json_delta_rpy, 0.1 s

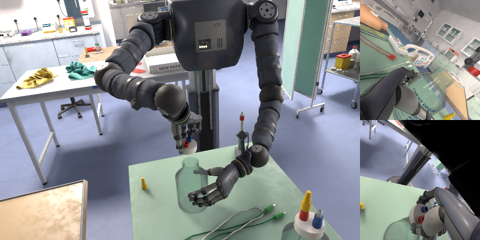R 507 -177 202, 0 0 -100, -91 42 0, 48, tips 14 15 124, 24 76 125, 7 81 126, -10 43 56, -22 42 51. L 558 -158 82, -27 -93 -26, -96 28 -1, 95, tips 15 12 123, 21 -99 125, 4 -99 125, -12 -98 122, -27 -94 107. Base. Camera 1173 -233 652, -87 7 -48, 12 99 -8

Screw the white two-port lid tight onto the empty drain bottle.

{"right": {"position": {"x": 6.1, "y": 2.3, "z": 0.2}, "rotation": {"roll": -0.3, "pitch": -0.3, "yaw": 6.3}, "grip": 0.35}, "left": {"grip": 0.84}}
